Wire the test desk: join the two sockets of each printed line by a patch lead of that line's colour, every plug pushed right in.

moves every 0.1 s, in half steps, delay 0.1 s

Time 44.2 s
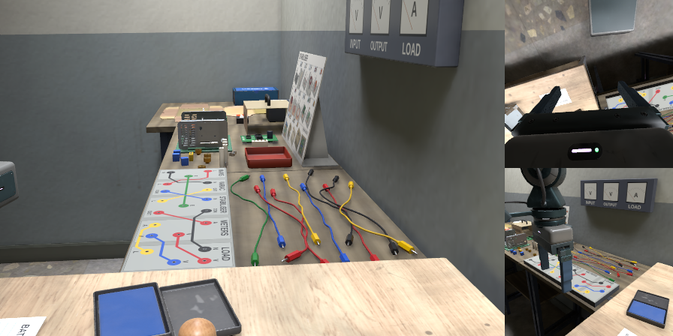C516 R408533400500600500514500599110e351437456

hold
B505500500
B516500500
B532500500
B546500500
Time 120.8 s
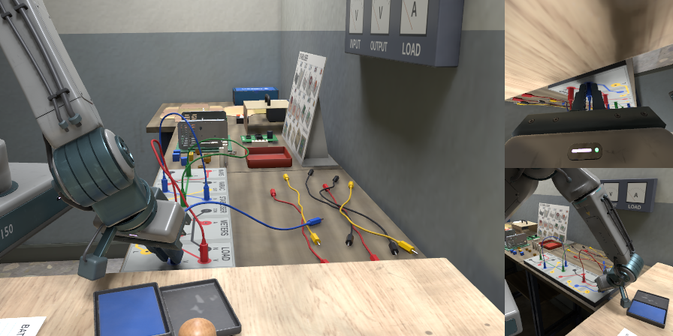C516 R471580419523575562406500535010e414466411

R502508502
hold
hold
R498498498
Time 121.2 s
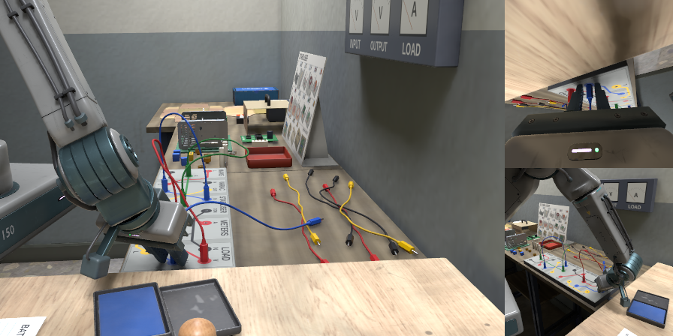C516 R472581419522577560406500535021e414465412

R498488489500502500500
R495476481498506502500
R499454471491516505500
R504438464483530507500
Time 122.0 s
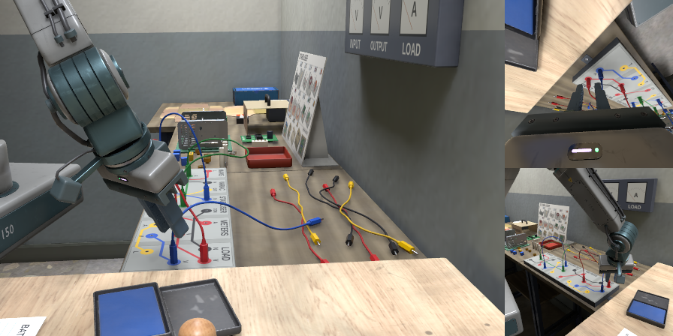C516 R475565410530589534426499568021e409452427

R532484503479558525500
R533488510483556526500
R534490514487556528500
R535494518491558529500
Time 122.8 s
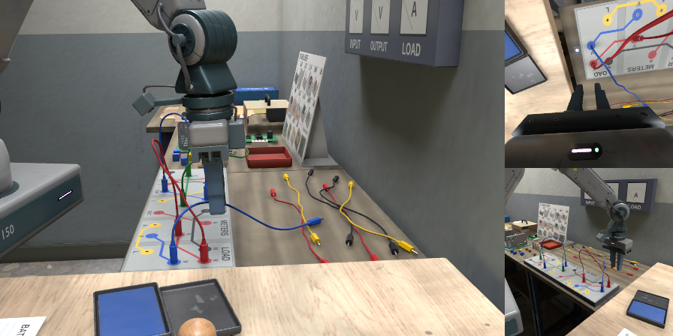C516 R490561418503600500504500600021e425452455

R541506554507568530500
R541504556511570528500
R541502558516570525500
R542502560518570523500
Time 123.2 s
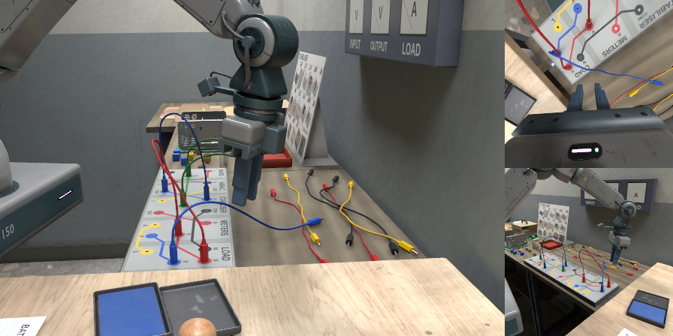C516 R499562429484598510552500585021e439463462

R542504560523572522500
R542508560525572519500
R544512560528572515500
R544516560529574511500
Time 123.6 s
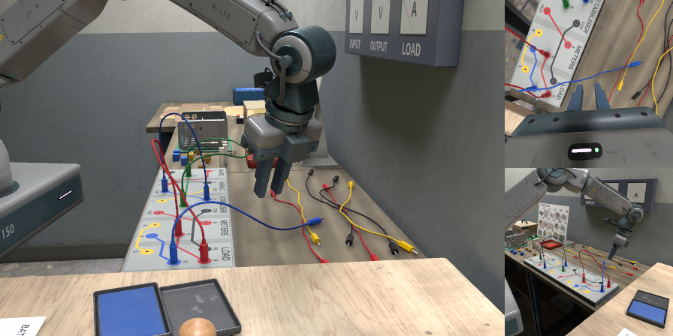C516 R508563442481591536588500548021e448473460

R546522561528574505500
R546526561528574501500
R546530561529574499500e497496504
R547534559527574495500e496492510
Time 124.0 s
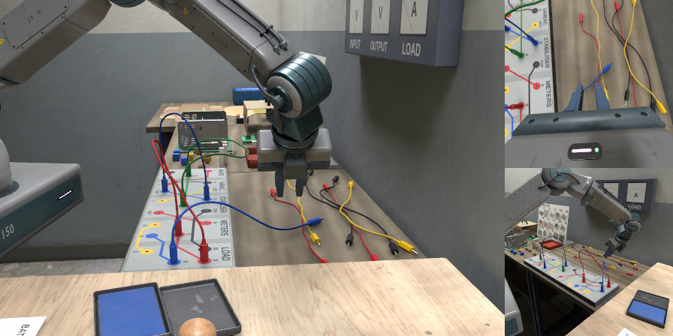C516 R518568455503581559600500496021e450476458

R547538557526572492500
R542540552522566490500
R534544540516556489500
R523544528512542492500
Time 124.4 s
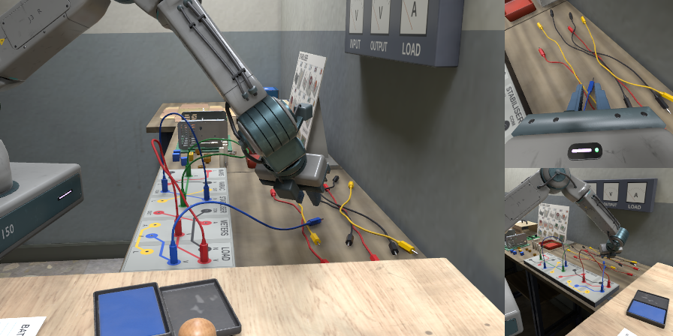C516 R527576467537569563586500449021e449475460

R513536517507526495500
R505528507503514496500
R502514502
hold
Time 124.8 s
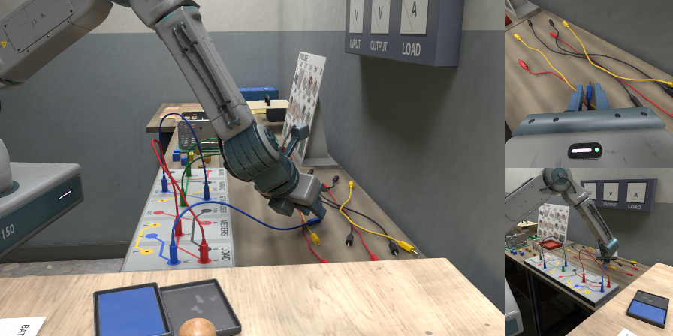C516 R530583470550564558576500434021e450477460

R500500500
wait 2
R498504500
R498508500
R498510500
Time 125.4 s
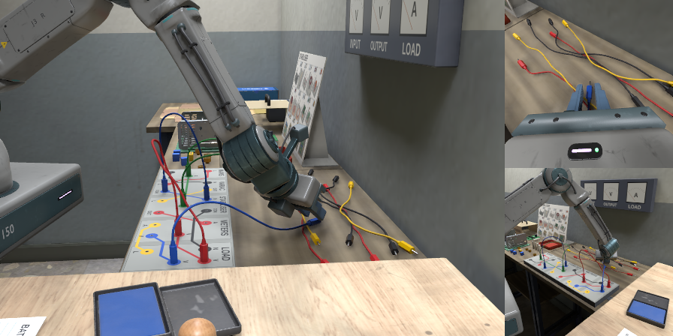C516 R530584470550564558576500435021e450477459

R500508500
R500506500
hold
R505502495
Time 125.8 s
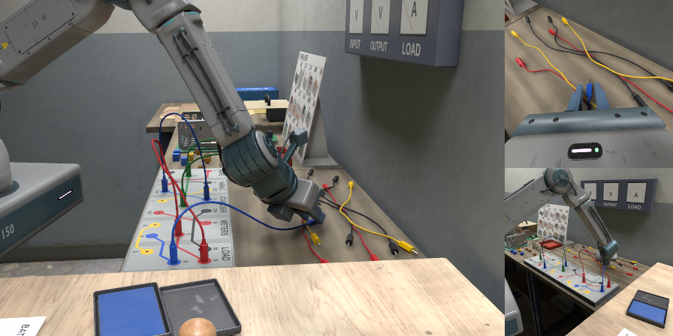C516 R530586470550564558576500435021e451478459

R510500490
R510500488
R508500489
R505504495
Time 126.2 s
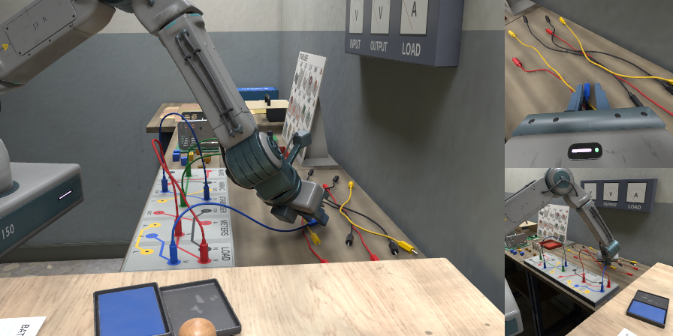C516 R531586469550564558576500435021e452479458

R502510498
R500510500
R500504500500500500479
hold
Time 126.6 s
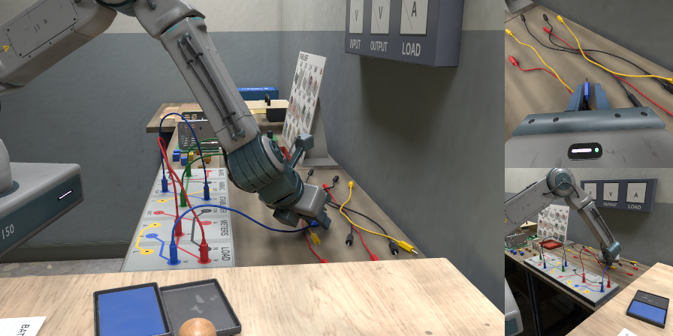C516 R532587468550564558576500435021e453480458

hold
hold
R500500500
R496490497
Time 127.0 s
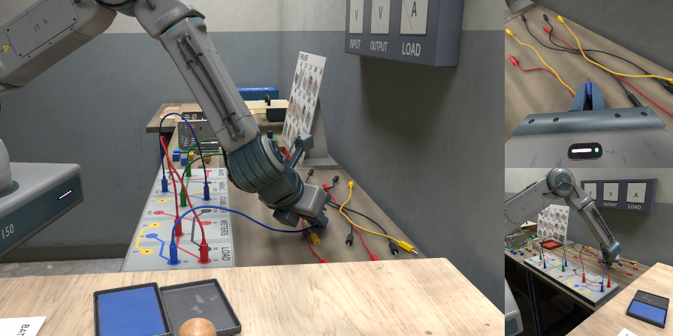C516 R532587468550564558576500435010e453481458

R491474492498498502500
R473452481493494507500
R456434470488490510500e462444518
R438424459484486511500
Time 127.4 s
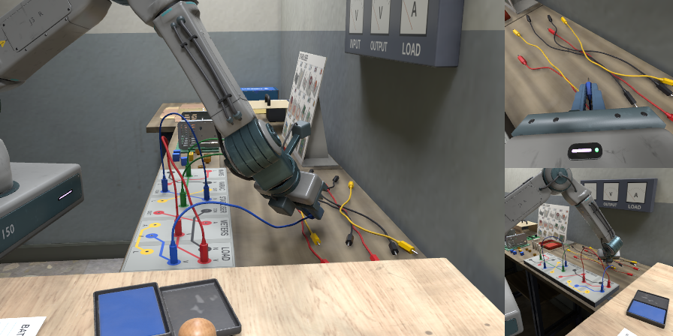C516 R528580465547568557577500437010e450476458

R426420449481484515500
R421420440479484517500
R420420437477482516500
R420422437475480516500
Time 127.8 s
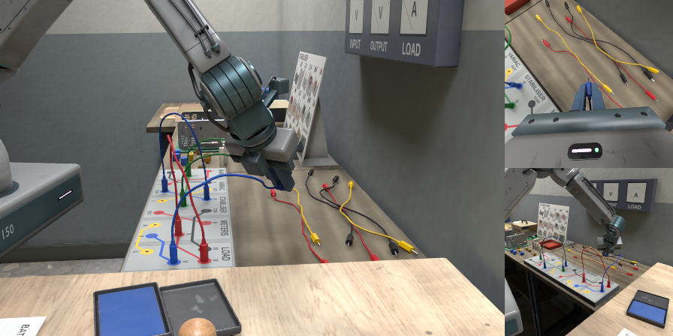C516 R513563454534579551584499446010e438462461

R422422434475480516500
R423422432473478516500
R424420432471478515500
R421418440469478515500
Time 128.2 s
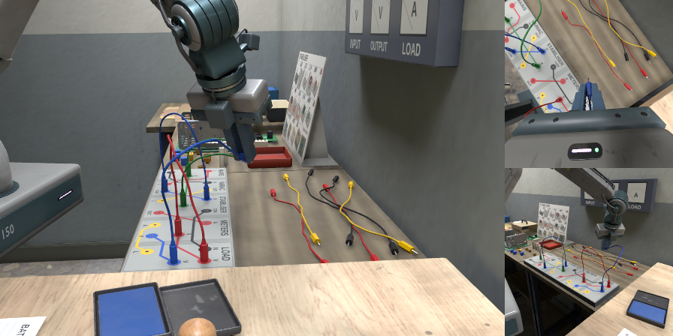C516 R496547440518591538591499459010e426451463

R417420453465476514500
R410428478461474514500
R407438508459474513500
R409460535458476511500
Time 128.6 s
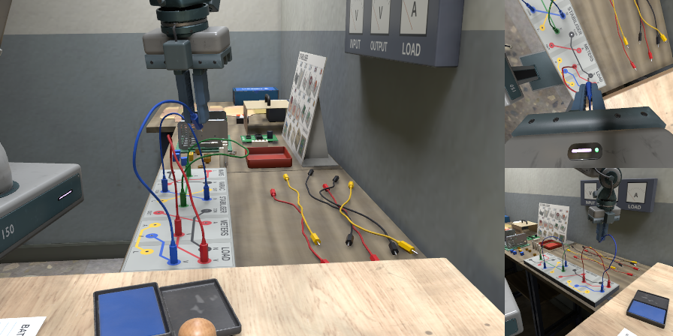C516 R479531432505599516597499475010e410442467

R414484550454476508500
R427516558452474508500
R443542561452472506500
R460570554453472502500
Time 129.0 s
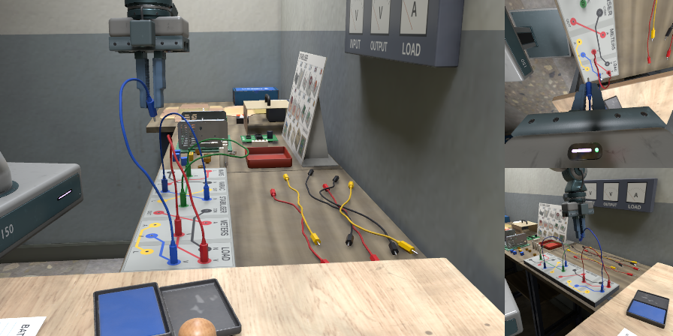C516 R461530443499598483600500493010e385435468

R472588544456474498500
R482602531460474497500
R492608521462476497500
R501608506468478497500e590532599
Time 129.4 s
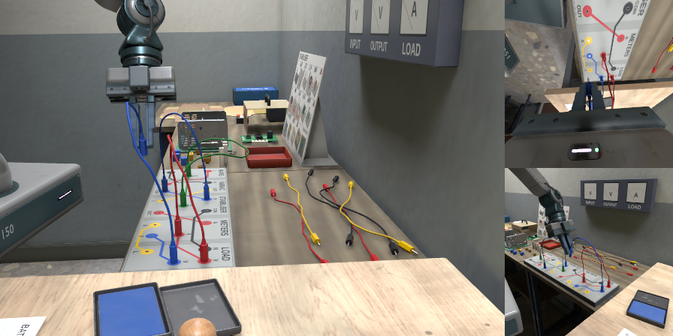C516 R456549451506588453599500513010e387436473

R507604495473482493500e594548612
R509588481481486495500e584554600
R509570471489492496500
R507544471494496497500
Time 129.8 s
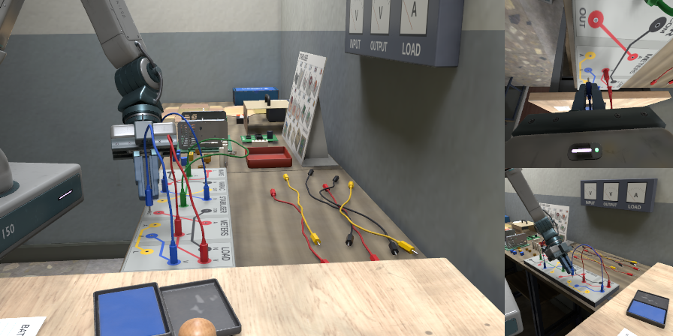C516 R457570449515578439597501525010e407445495

R506524479
R504508489
hold
hold
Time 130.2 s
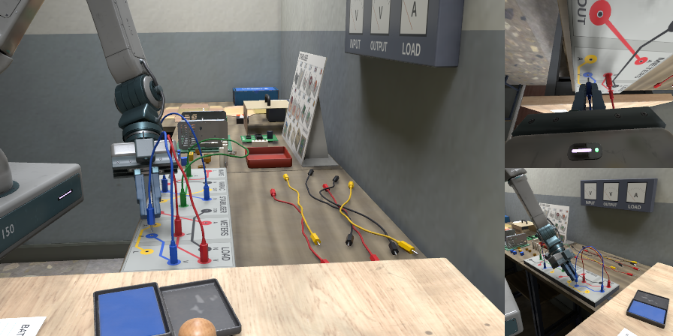C516 R458575445516576438597500526010e414451502

hold
R500502500500500500504
R498506498502500500500
R498508498
R500510498
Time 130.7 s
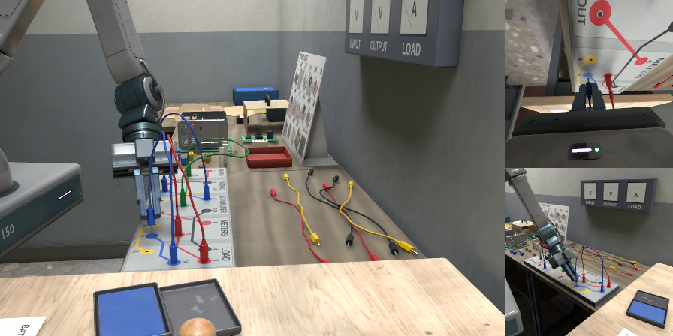C516 R458575445517577438597500526011e414451502

R500510498
R500512500
R500512500
R500512498
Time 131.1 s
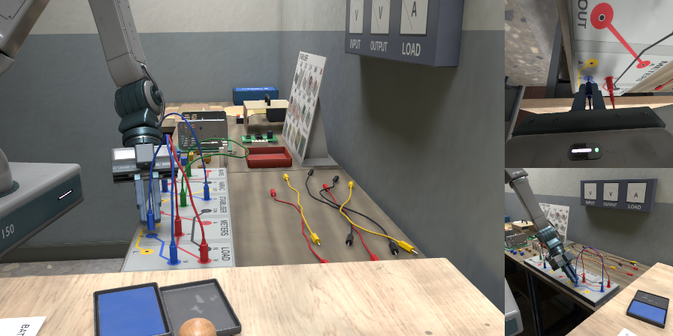C516 R458577445516577438597500525011e416453504

R500516498
R500518498
R500518498
R500522498
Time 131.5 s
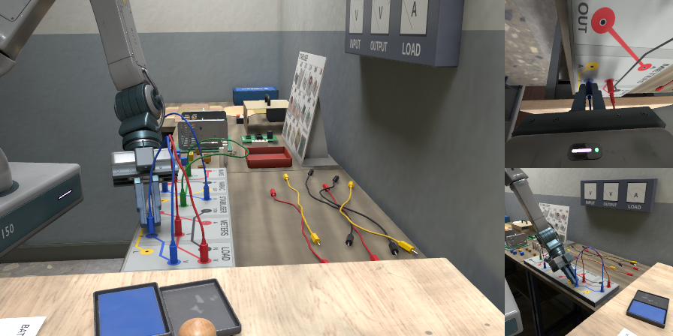C516 R458578445517576438597500525011e417455507

R500526498
R500530498
R502502498502500500500
R502500498504500503500
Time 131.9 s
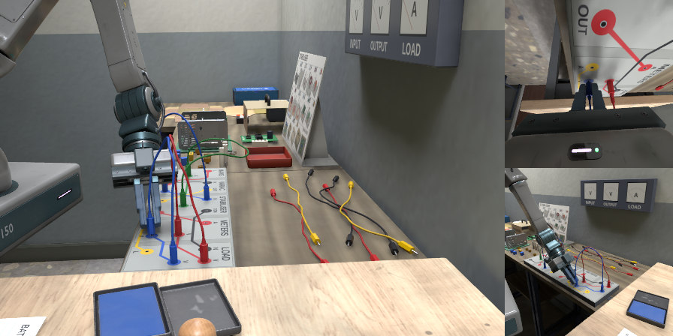C516 R458579445518575436597499525011e418457509

hold
hold
hold
hold
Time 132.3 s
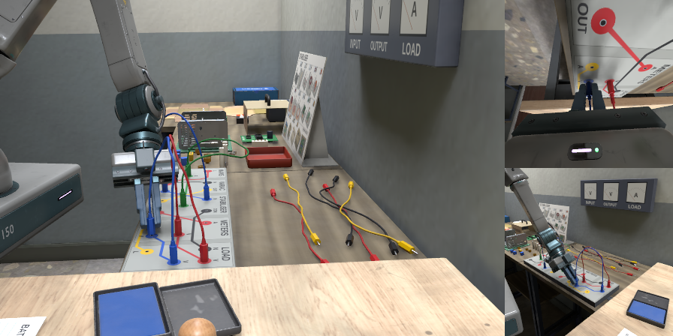C516 R458579445516576438597500525011e417456507

R500508498502500500500
R500514498
R500522498
R500528498
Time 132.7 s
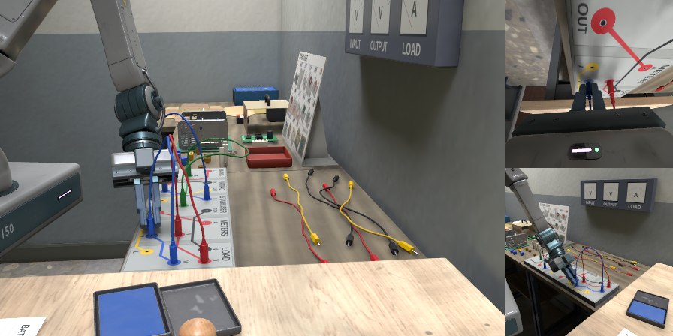C516 R458579445517576437597499525011e418456507

hold
hold
hold
hold
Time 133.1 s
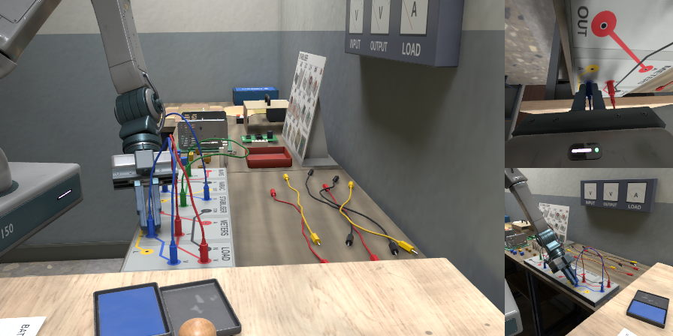C516 R458579445517575436597499525011e418457510

R500524498506498503490
R500524498
R500526498506500503500
R500526498
hold
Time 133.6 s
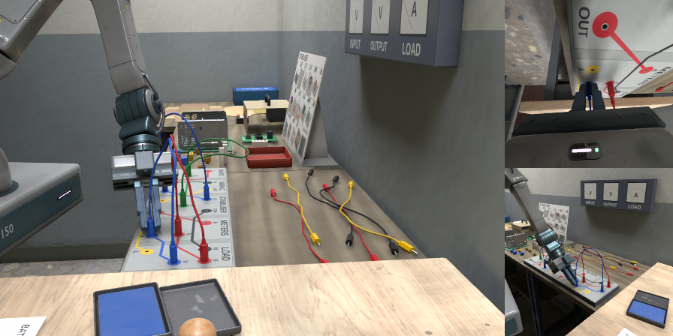C516 R458580445518575437597499526010e418458510

R500528498
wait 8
R502502498
R500500498506500503513
hold
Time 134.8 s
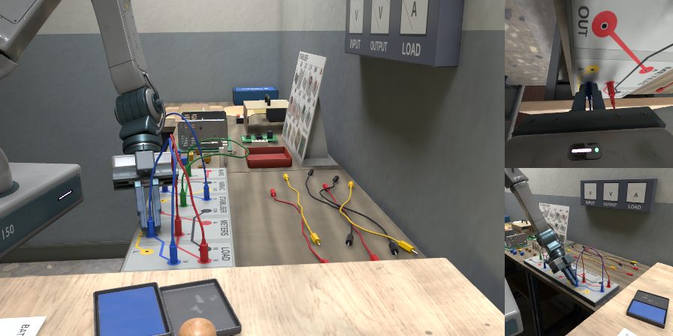C516 R458580445516577438597500526010e418457509

hold
hold
R500500502
R499490508
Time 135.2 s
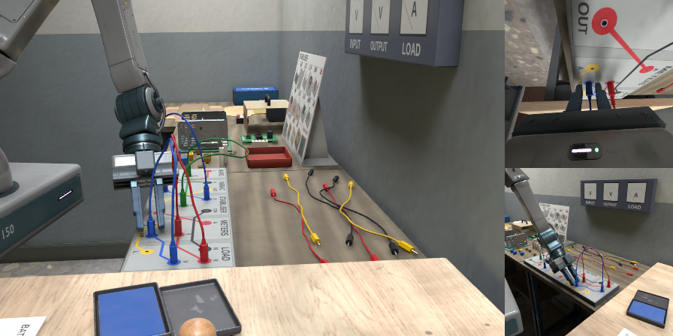C516 R458580445516577438597500526023e418456507

R497478518
R494456534504496501500
R495436550510492504500
R506426562521486508500
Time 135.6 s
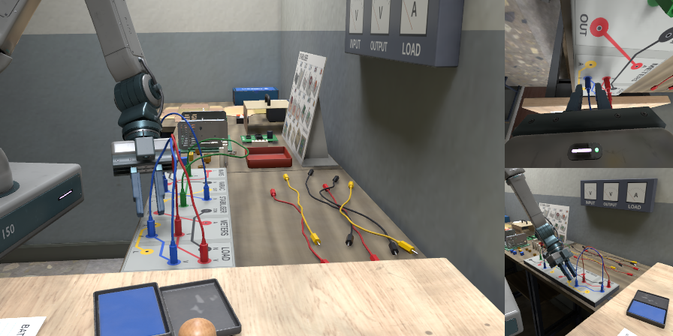C516 R458573450517578440596500528023e412450502

R519428568529482511500
R537440569532482512500
R552454572534486514500
R572468575536492514500
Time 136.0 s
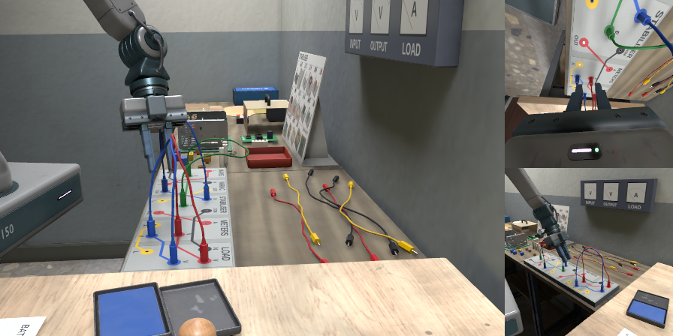C516 R463559465517590460592500539023e397439483

R586480578534498514500
R593492583534504514500
R594500587534508516500
R592504591538508515500
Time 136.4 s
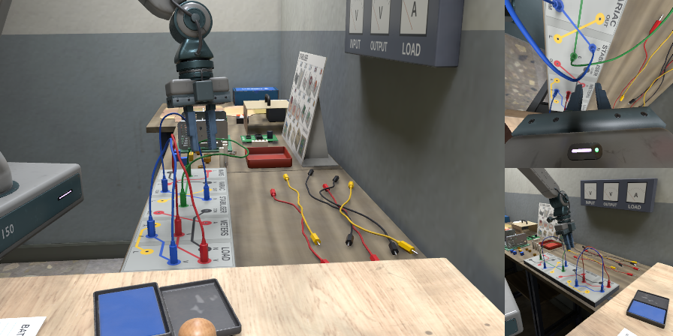C516 R481555482507598484592500539023e405442482

R587508594542510515500
R579514597548510516500
R574522602550510517500
R567530603552510515500
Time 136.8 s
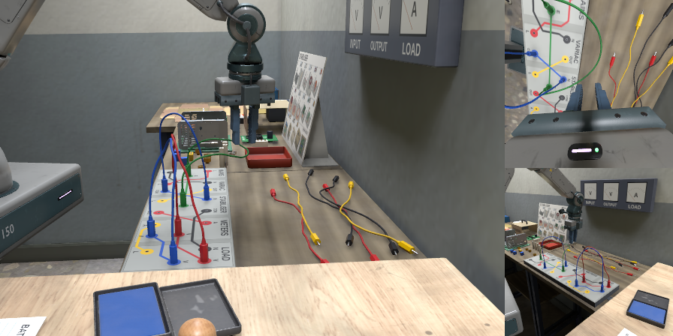C516 R498556502495599515595500533023e424451483

R563538606552512515500
R557546605550512515500
R553554603549514512500
R548562600547514510500
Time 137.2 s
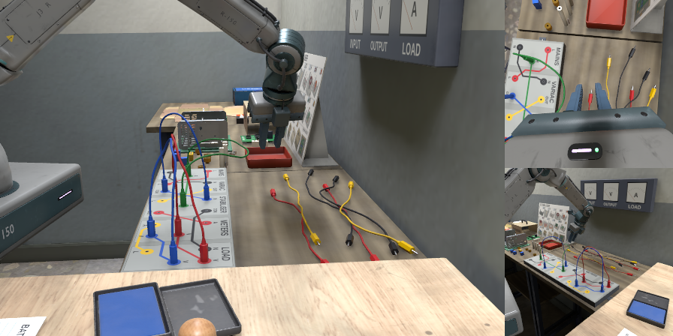C516 R511564525487586550597500525023e442467479

R541568590543514508500
R532568573534512506500
R521562552524510504500
R511550530514506502500
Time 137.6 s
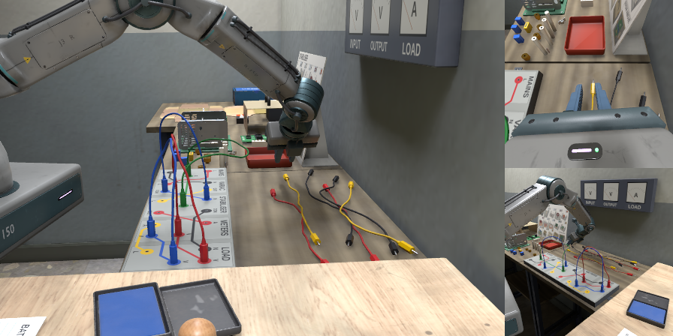C516 R520576542488568573599499517023e456486477

R504536513
R502518502
R498508500
hold
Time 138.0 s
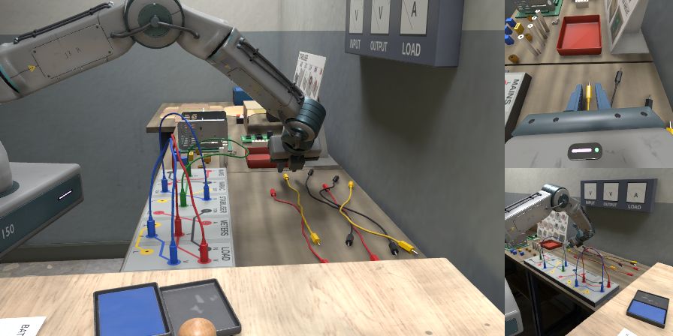C516 R521582545489564576599499515023e459493477

hold
R498506500
R498512502
R498516502
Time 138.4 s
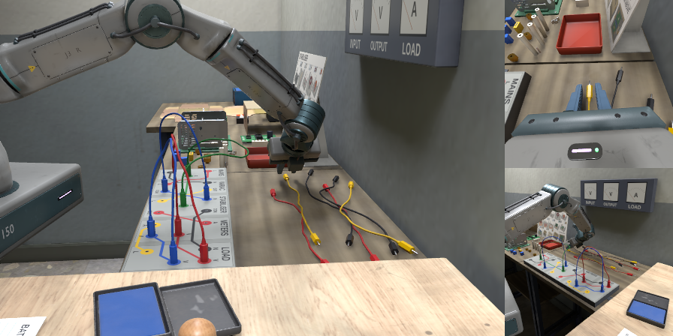C516 R521583545489565576599499515023e459494476

R500516500
R500514500
R500510500
R500506500
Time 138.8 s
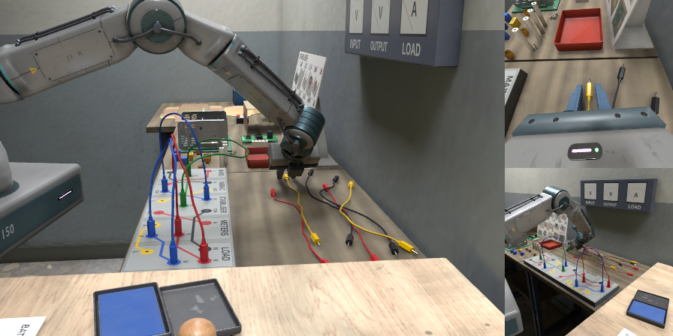C516 R521587545489565576599499515023e460496477

R500504500500500500477
hold
hold
R500502500
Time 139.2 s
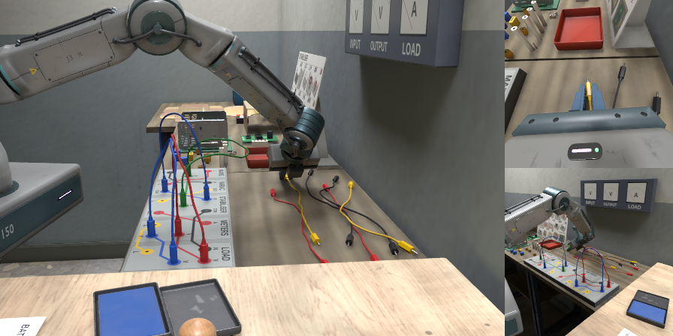C516 R520587545489565576599500515010e460496477

R500500500
R498488498
R497472491500496500500
R488446474498488500500
R482426454492478499500
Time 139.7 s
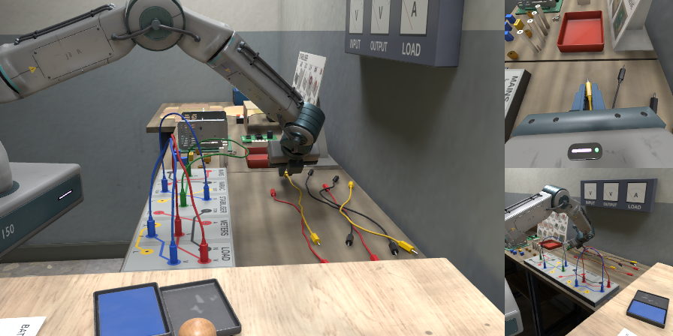C516 R520583544487565575599500517010e460494476

R470418430486468498500
R462418412483458495500
R459426397477454492500
R456436393473450489500
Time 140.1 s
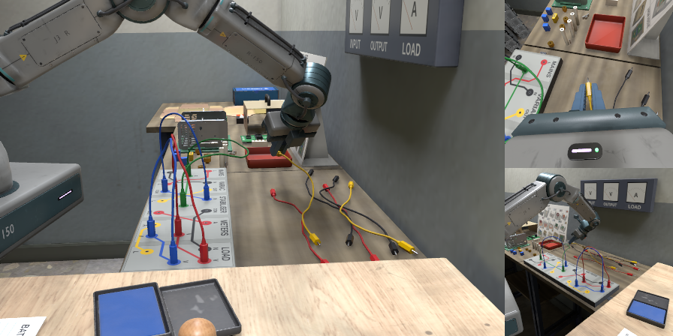C516 R513566528473572563591499540010e455483474

R450446390474450485500
R446454387475450481500
R440460388477448480500
R431464393481448482500
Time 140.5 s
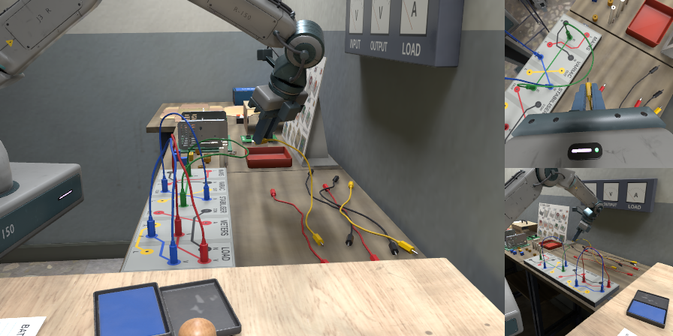C516 R503555505465586537572499570010e446470471

R422472397486448487500
R412478401492448490500
R404484410497446495500
R397488417498446498500
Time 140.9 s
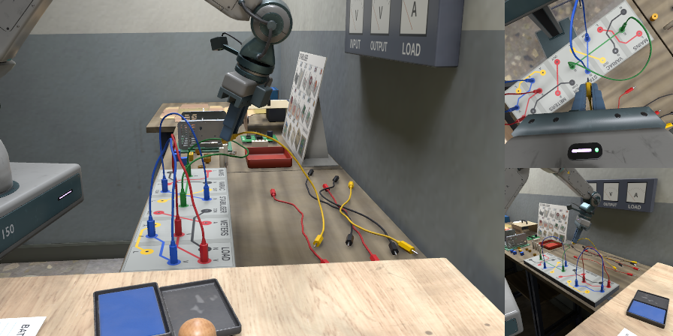C516 R486550484464592517541500591010e432456468

R394496419498448498500
R397502417499450496500
R405510415498450486500
R415518414500452476500
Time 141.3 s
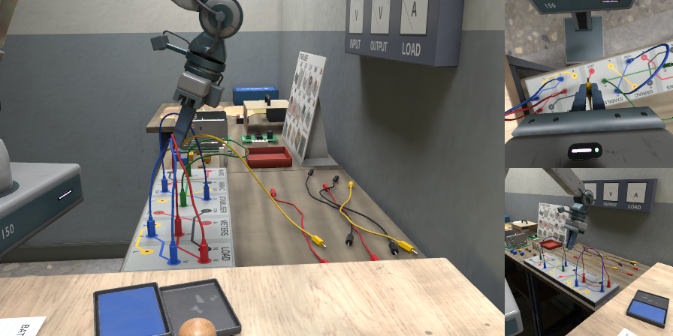C516 R465549467463593503505499600010e416445464

R430524413502456464500
R450528414508460455500
R469530424512466451500
R483528434514472454500
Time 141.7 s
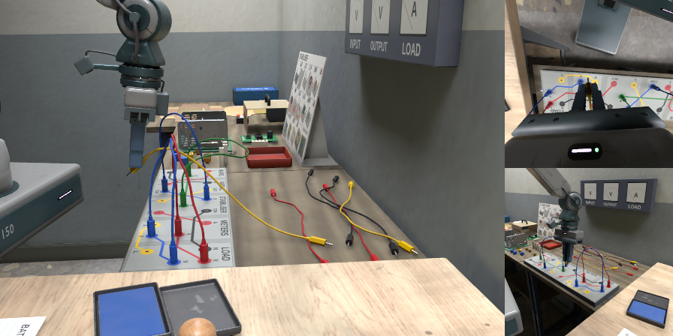C516 R451555449491600499474499597010e395437462

R493524446513478460500
R498522455512482466500
R501520462511486469500
R502520466511486471500
